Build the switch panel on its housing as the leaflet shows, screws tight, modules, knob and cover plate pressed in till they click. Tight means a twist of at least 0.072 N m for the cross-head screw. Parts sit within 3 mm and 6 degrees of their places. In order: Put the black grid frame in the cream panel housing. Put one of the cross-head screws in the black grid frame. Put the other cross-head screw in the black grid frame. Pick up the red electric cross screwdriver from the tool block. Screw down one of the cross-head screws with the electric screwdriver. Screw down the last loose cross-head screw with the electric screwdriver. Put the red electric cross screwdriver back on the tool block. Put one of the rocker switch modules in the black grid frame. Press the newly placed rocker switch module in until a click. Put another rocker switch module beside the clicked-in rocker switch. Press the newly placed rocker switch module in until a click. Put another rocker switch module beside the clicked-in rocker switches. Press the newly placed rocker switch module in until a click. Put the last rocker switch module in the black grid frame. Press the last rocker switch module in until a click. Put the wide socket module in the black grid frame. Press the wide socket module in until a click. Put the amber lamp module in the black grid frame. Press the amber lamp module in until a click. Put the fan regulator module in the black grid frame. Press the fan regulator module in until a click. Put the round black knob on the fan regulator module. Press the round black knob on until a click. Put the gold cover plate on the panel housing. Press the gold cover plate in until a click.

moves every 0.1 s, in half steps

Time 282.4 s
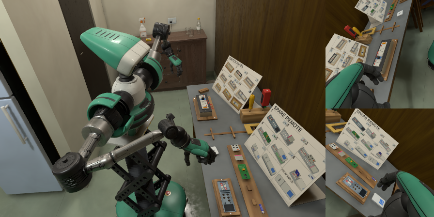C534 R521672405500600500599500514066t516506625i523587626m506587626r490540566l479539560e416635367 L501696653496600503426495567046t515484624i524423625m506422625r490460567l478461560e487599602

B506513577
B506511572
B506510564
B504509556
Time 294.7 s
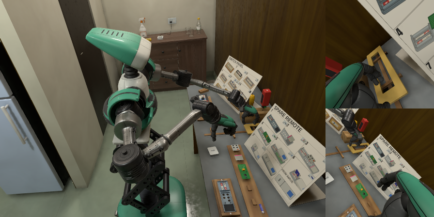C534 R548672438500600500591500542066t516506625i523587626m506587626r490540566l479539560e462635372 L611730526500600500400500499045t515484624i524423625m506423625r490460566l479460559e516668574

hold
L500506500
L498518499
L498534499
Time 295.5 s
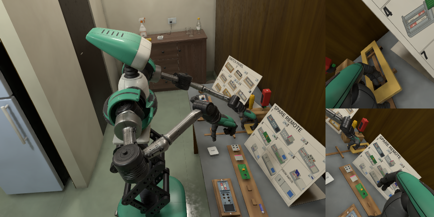C534 R548672438500600500591500542066t516506625i523587626m506587626r490540566l479539560e462635372 L611741526500600500400500499045t515484624i524423625m506423625r490460566l479460559e515672570

hold
L500502500
hold
Lt500497500i500503500m500503500
Lt500495500i500505500m500505500
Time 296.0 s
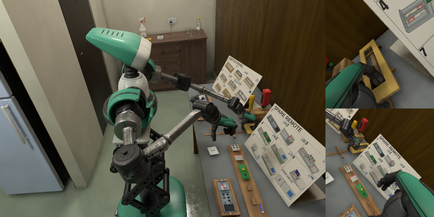C534 R548672438500600500591500542066t516506625i523587626m506587626r490540566l479539560e462635372 L611742526500600500400500499044t515483624i524424625m506424625r490460566l479460559e515672569

Li500505500m500505500
Lt500496500i500505500m500505500
Lt500496500i500505500m500505500
Li500505500m500505500
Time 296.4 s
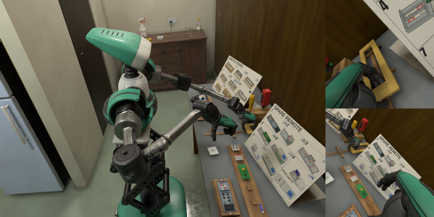C534 R548672438500600500591500542066t516506625i523587626m506587626r490540566l479539560e462635372 L611742526500600500400500499032t515477624i524431625m506431625r490460566l479460559e515672569

Lt500496500i500505500m500505500
Lt501500500i500501500m500501500
Lt501489498i499504499m500504498r500499499l500500499
Lt502478494i498509497m499509496r500500497l500500497
Lt502472491i498513496m499513495
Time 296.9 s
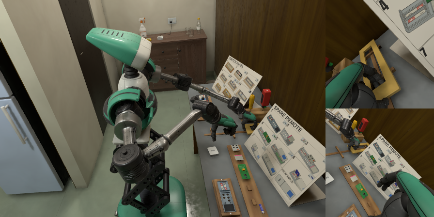C534 R548672438500600500591500542066t516506625i523587626m506587626r490540566l479539560e462635372 L611742526500600500400500499026t515475624i524434625m506433625r491460564l479460557e515672569

Lr500500497l501500498
Lt503473491i498515496m500514495r500500497l501499498
Ll500500498
Lr499500497l500500498
hold
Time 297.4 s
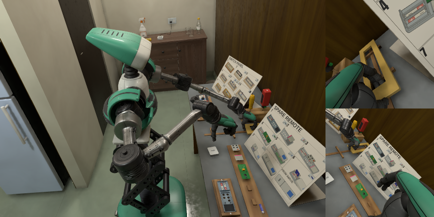C534 R548672438500600500591500542066t516506625i523587626m506587626r490540566l479539560e462635372 L611742526500600500400500499026t515475624i523434626m507434625r490460560l479460554e515672569

L498496499r500499497l500499498
L498490499
L500484500
L500476500r499499499l500499498
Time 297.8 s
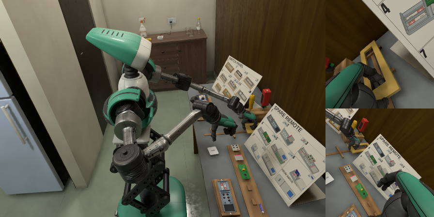C534 R548672438500600500591500542066t516506625i523587626m506587626r490540566l479539560e462635372 L611741526500600500400500499026t515474624i523434626m507434625r490459557l479459552e515672570

L499468502
L499466502
L500476500t502473491m499514494r500498499
L501488498
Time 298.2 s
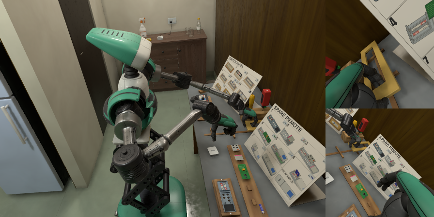C534 R548672438500600500591500542066t516506625i523587626m506587626r490540566l479539560e462635372 L611735526500600500400500499026t515474624i523434626m507434625r490458556l478458551e515670572

hold
hold
hold
hold
L478500501
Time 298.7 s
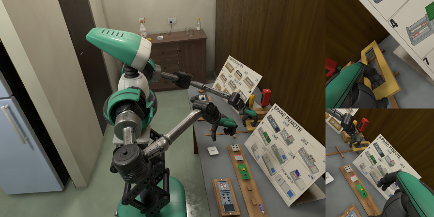C534 R548672438500600500591500542066t516506625i523587626m506587626r490540566l479539560e462635372 L611735526500600500400500499026t515474624i523434626m507434625r490457556l478458551e515670572

L453500499e483506546
L429500501501500498500e474508564
L414500498e468510567
L405502498e463512564
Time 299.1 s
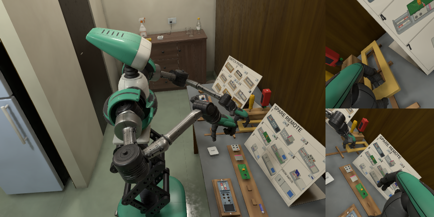C534 R548672438500600500591500542066t516506625i523587626m506587626r490540566l479539560e462635372 L596734526501600500400501499026t515474624i523434626m507434625r490457556l478458551e510672583

L403500497500500500500e462510557
L403500497e461508551
L403500497500500500500e463508545
L403500497501500498500e465506542
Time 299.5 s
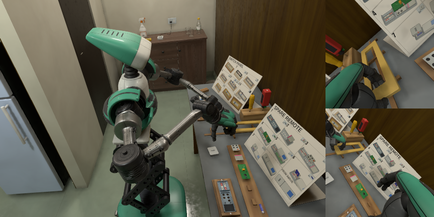C534 R548672437500600500591500542066t516506625i523587626m506587626r490540566l479539560e462635372 L577734526502600500400502498026t515474624i523434626m507434625r490457556l478458551e503674594

L402500498
L402502498
L405500498502500501500
L405500498
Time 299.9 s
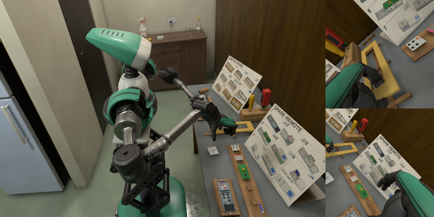C534 R548672438500600500591500542066t516506625i523587626m506587626r490540566l479539560e462635372 L558734525503600501400503498026t514474624i523434626m507434625r490457556l478458551e495675602

L411504499e472502523
L434518499500500500500
L463528498
L484522499
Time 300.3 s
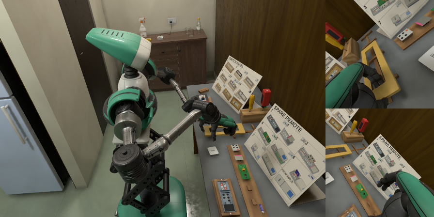C534 R548672438500600500591500542066t516506625i523587626m506587626r490540566l479539560e462635372 L546738525503600501400503498026t514474624i523434626m507434625r490457556l478458551e490676605

L496508500
hold
hold
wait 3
L503500499
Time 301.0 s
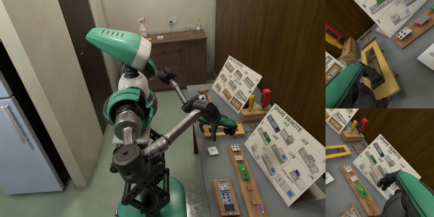C534 R548672438500600500591500542066t516506625i523587626m506587626r490540566l479539560e462635372 L546739525503600501400503498026t514474624i523434626m507434625r490457556l478458551e490677605

hold
hold
hold
L500506504501500498500
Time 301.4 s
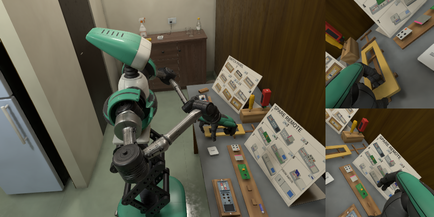C534 R548672438500600500591500542066t516506625i523587626m506587626r490540566l479539560e462635372 L546739525503600501400503498026t514474624i523434626m507434625r490457556l478458551e490677604

L499512509
L497516508
L499514506
L499510502
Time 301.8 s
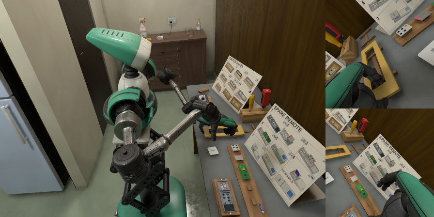C534 R548672438500600500591500542066t516506625i523587626m506587626r490540566l479539560e462635372 L546742526504600502400504498026t514474624i523434626m507434625r490457556l478458551e489677605

L499504502500498500500
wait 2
L500500500
Lt504473491i499514495
hold
L500498500
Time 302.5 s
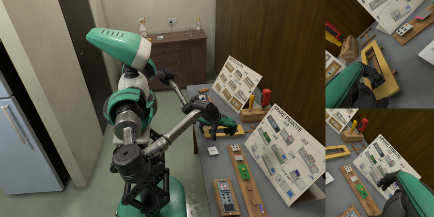C534 R548672438500600500591500542066t516506625i523587626m506587626r490540566l479539560e462635372 L546742526503600502400503498026t515475624i524434625m507434625r490457556l478458551e489678605

Lt501486496i499507498m499507497
Lt499500500i499500500m500501500
L500498500t500501500i499499500m500499500
Lt500501500i500498500m500498500
Lt500501500i500498500m500498500
Lt500502500i500498500m500498500
Lt500505500i500494500m500494500r500502504l500501503
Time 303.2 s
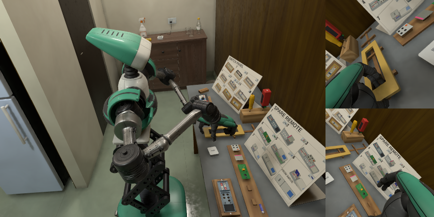C534 R548672438500600500591500542066t516506625i523587626m506587626r490540566l479539560e462635372 L546742526503600502400503498033t515478624i524430626m507430626r490457556l478458551e489678605

Lt500504500r500501504
Lt500502500r500502507l501502506
Ll500501503
Lm500500499r500501505l500500503
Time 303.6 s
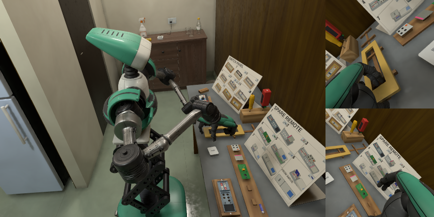C534 R548672438500600500591500542066t516506625i523587626m506587626r490540566l479539560e462635372 L546742526503600502400503498041t514481624i524425626m507425626r490460563l478460556e489678605

Lr500500502l500500502
Lr500500502
hold
Ll501500501
L500496500
L500488500
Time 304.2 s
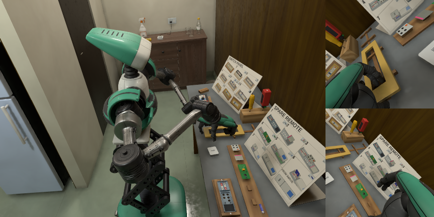C534 R548672438500600500591500542066t516506625i523587626m506587626r490540566l479539560e462635372 L546742526503600502400503498041t514481624i524425626m507425625r490460566l479460559e489678605

L500476500l500501501
L500468500
L500462500
L500458500
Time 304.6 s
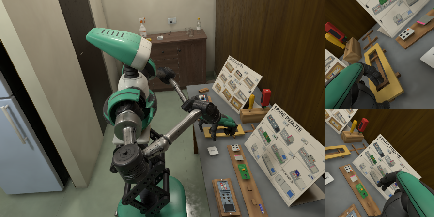C534 R548672438500600500591500542066t516506625i523587626m506587626r490540566l479539560e462635372 L546736526503600502400504497041t514481624i524425626m507425625r490460566l479461560e489676606

L506458499500506500500t501506500i500494500m500494500e509478508
L512466500500516500500t501511500i500489500m500489500
L518476502499530502500t500516500i500485500m500485500
L525488501501544503500t500517500i500483500m500483500
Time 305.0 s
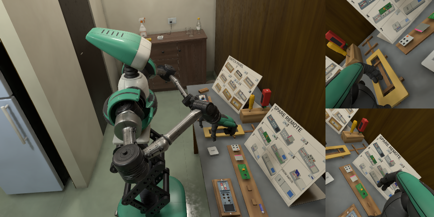C534 R548672437500600500591500542066t516506625i523587626m506587626r490540566l479539560e462635372 L548729526503600501400503509062t515492624i524414626m507414625r490460566l478461560e490671608

L531494503501552503500t500517499i500483499m500483500
L534496502499556502500t500515498m500485500
L534498502499558502500t500509499i500493499
L534498502499560502500i500496499
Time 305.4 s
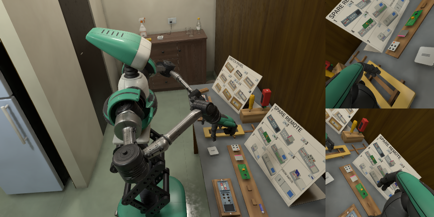C534 R548672438500600500591500542066t516506625i523587626m506587626r490540566l479539560e462635372 L554728527503600501411502546096t515511623i524397625m507395625r490460566l478461560e490665612

L534496502498560503500t500501500
L534496502498560503500
L537496502499558502500
L537496502499558502500
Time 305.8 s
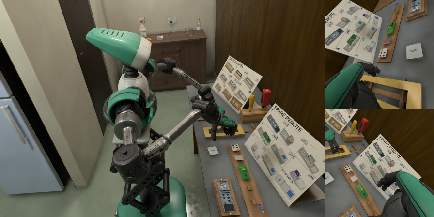C534 R548672438500600500591500542066t516506625i523587626m506587626r490540566l479539560e462635372 L561728527501600500438501578096t515512623i524395624m507394625r490460566l478461560e494660611

L537496502499558502500
L533496499499560502500
L532496501499558502500
L531496500499556502500
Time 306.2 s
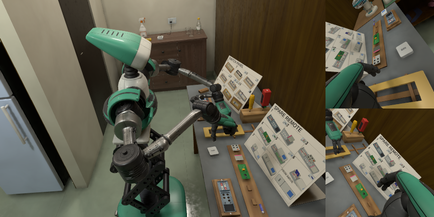C534 R548672438500600500591500542066t516506625i523587626m506587626r490540566l479539560e462635372 L568727527500600500474500597096t515512623i524395624m507394625r490460566l478461560e501661604

L526504500499546502500
L517516499500532500500
L507520500502518501500e516504477
L502512501
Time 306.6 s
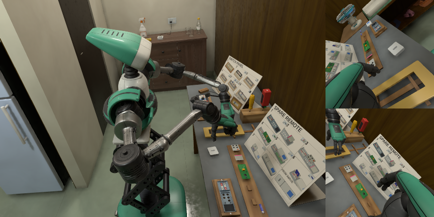C534 R548672437500600500591500542066t516506625i523587626m506587626r490540566l479539560e462635372 L572729527499600499499500600096t515512623i524395624m507394625r490460566l478461560e507664596

hold
hold
hold
L500514500
L498530499
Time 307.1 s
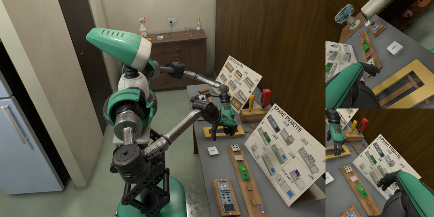C534 R548672438500600500591500542066t516506625i523587626m506587626r490540566l479539560e462635372 L572730527500600500499500600096t515512623i524395624m507394625r490460566l478461560e507664596

L497544501
L497548501499498497500
L497544501
L498536499
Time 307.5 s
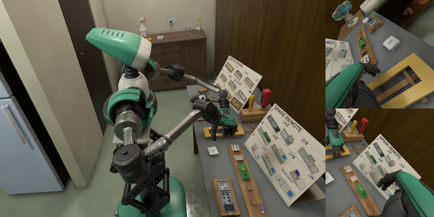C534 R548672438500600500591500542066t516506625i523587626m506587626r490540566l479539560e462635372 L572740527500600500498500600096t515512623i524395624m507394625r490460566l478461560e507668594

L500520500
hold
hold
Lt500497501i500507501m500503500
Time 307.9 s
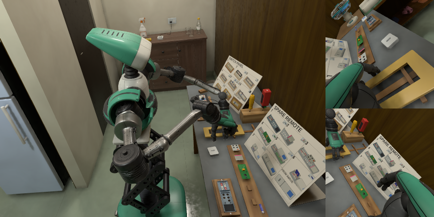C534 R548672437500600500591500542066t516506625i523587626m506587626r490540566l479539560e462635372 L572743527500600500498500600096t515512623i524395624m507394625r490460566l478461560e506669593

Lt500495501i500509501m500505500
Li500508501m500505500
Lt500495500i500507500m500505500
Lt500499500i500501500m500505500
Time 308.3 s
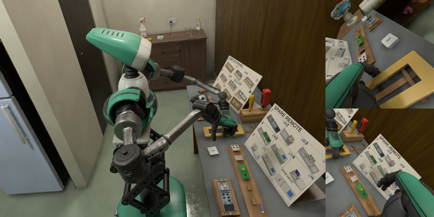C534 R548672438500600500591500542066t516506625i523587626m506587626r490540566l479539560e462635372 L572743527500600500498500600091t515508623i524404625m507401625r490460566l478461560e506669593

Lm500505500
Lt500499501m500505500
Lt500495501i499503500m500501500
Lt500479502i499510501m500507500r500500498l500499499
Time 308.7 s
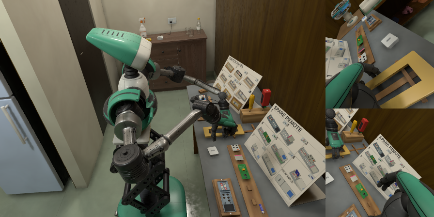C534 R548672438500600500591500542066t516506625i523587626m506587626r490540566l479539560e462635372 L572743527500600500498500600090t515508624i524404625m506403625r490460566l478461560e506669593

Lt501463501i499518501m500515499r500500497l501500497
Lt502454498i499524501m499522498r500500497l501499497
Lr500500497
Li498525500m499523498r500500497l501500498
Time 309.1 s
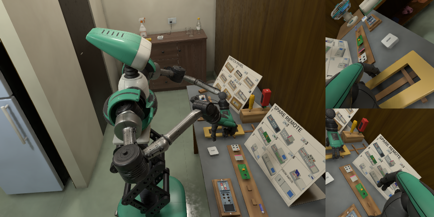C534 R548672438500600500591500542066t516506625i523587626m506587626r490540566l479539560e462635372 L572742527500600500498500600086t515504624i524404625m506403625r490460562l479460556e506669593

Lr500500497l500500498
Lr500500497l500500498
L500498500
L500494500r500499497l500499498
